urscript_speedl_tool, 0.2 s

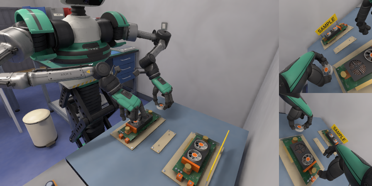R -26 367 463, 0 100 0, 96 0 -27, 52, tips 15 14 125, 24 80 125, 6 81 125, -10 40 66, -22 39 59. L 109 392 609, 0 100 0, -76 0 65, 37, tips 15 -22 124, 23 -72 125, 6 -74 125, -10 -43 56, -22 -42 51. Base. Camera 471, 0 47 88, 100 -1 0

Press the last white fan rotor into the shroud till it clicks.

speedl(in_tool([-0.218, -0.131, -0.045, 0.00, 0.00, 0.00]), a=5) # right
rq_move(117) # right
set_thumb([0.000, 0.000, 0.000]) # right
set_index([0.000, 0.000, 0.000]) # right
set_middle([0.000, 0.000, 0.000]) # right
set_ring([0.000, 0.000, 0.000]) # right
set_little([0.000, 0.000, 0.000]) # right
speedl(in_tool([0.203, 0.073, 0.006, -0.02, 0.00, 0.00]), a=5) # left
rq_move(196) # left
set_thumb([-0.003, 0.024, 0.003]) # left
set_index([0.002, -0.008, 0.000]) # left
set_middle([0.000, -0.010, 0.001]) # left
set_ring([0.000, 0.000, 0.000]) # left
set_little([0.000, 0.000, 0.000]) # left
set_base([0.000, 0.000, 0.00])
